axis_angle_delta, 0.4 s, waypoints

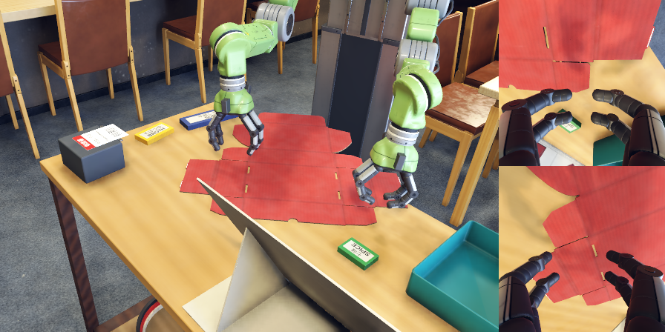R 496 -95 65, 7 13 -99, -16 98 12, 81, tips 19 -52 147, 18 45 146, -18 45 146, -18 -45 146. L 503 278 55, 20 -5 -98, -44 89 -14, 26, tips 19 21 131, 18 -21 130, -18 -21 130, -18 21 131. Base. Camera 1336 441 672, -72 -42 -56, -53 85 4

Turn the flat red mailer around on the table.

right position: -0.2 -3.9 -0.2; rotation: 0.10 -0.13 0.99 19.5; gripper: 5.0; thumb: 0.0 1.4 -0.9; index: 0.0 -1.9 -1.6; middle: 0.0 -1.9 -1.6; ring: 0.0 1.8 -1.6
left position: 0.0 0.0 -0.1; thumb: 0.0 0.0 0.0; index: 0.0 0.0 0.0; middle: 0.0 0.0 0.0; ring: 0.0 0.0 0.0
base: 0.0 0.0 0.0
